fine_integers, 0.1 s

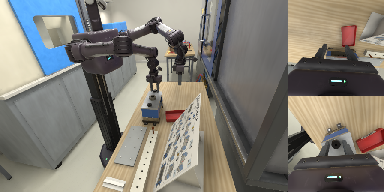R 399 99 146, 0 -1 -100, 100 -8 0, 44. L 589 106 238, 0 0 -100, 25 -97 0, 62. Base. Camera 806 -739 624, -45 75 -49, 88 47 -10
39917,9916,14579,23118,21232,-91,4401,58894,10581,23780,31161,3890,53,6172,0,0,0

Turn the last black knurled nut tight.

39962,9841,15004,23131,21219,-94,4401,58896,10555,23778,31159,3889,53,6172,0,-15,3
